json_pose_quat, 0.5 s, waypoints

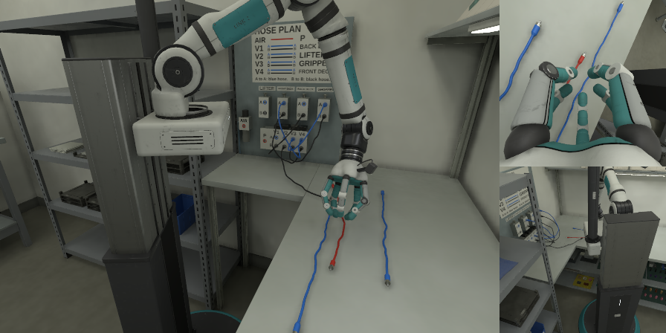R 479 -62 123, -27 -52 -81, -73 66 -18, 38, tips 0 -27 147, 25 -8 147, 16 22 146, -16 22 146, -25 -8 146. Base. Camera 224 -713 530, 1 93 -37, 100 -2 -2
{"arm": {"position": [0.479, -0.062, 0.123], "rotation": [0.236, 0.361, -0.880, 0.201], "gripper": 0.038, "thumb": [0.000, -0.027, 0.147], "index": [0.025, -0.008, 0.147], "middle": [0.016, 0.022, 0.146], "ring": [-0.016, 0.022, 0.146], "little": [-0.025, -0.008, 0.146]}, "base": [0.000, 0.000, 0.000]}

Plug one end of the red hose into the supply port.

{"arm": {"position": [0.455, -0.109, 0.058], "rotation": [0.218, 0.355, -0.891, 0.180], "gripper": 0.031, "thumb": [0.000, -0.026, 0.147], "index": [0.024, -0.007, 0.147], "middle": [0.016, 0.021, 0.147], "ring": [-0.016, 0.021, 0.147], "little": [-0.025, -0.008, 0.147]}}
